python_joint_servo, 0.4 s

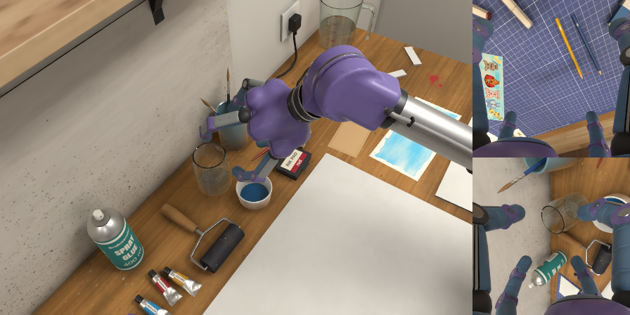R joints 20 30 91 50 -81 -99, 746 -469 943, 67 -5 -74, -38 83 -40, 106, tips 0 -63 179, 62 0 179, 0 62 179, -63 0 179. L joints 49 0 55 47 -131 138, 736 258 892, 0 0 -100, 0 -100 0, 195, tips 0 110 179, 110 0 179, 0 -110 179, -110 0 179. Camera 528 -40 1508, 28 -54 -79, -93 -37 -8
right.servo_j([0.356, 0.516, 1.581, 0.870, -1.414, -1.730])
right.gripper.move(0.106)
right.move_thumb(0.000, -0.063, 0.179)
right.move_index(0.062, 0.000, 0.179)
right.move_middle(0.000, 0.062, 0.179)
right.move_ring(-0.063, 0.000, 0.179)
left.servo_j([0.852, -0.001, 0.961, 0.828, -2.284, 2.401])
left.gripper.move(0.195)
left.move_thumb(0.000, 0.110, 0.179)
left.move_index(0.110, 0.000, 0.179)
left.move_middle(0.000, -0.110, 0.179)
left.move_ring(-0.110, 0.000, 0.179)

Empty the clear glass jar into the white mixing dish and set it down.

right.servo_j([0.513, 0.383, 1.418, 0.792, -1.624, -1.789])
right.move_index(0.063, 0.000, 0.179)
right.move_middle(0.000, 0.063, 0.179)
left.servo_j([0.850, 0.000, 0.964, 0.831, -2.285, 2.402])
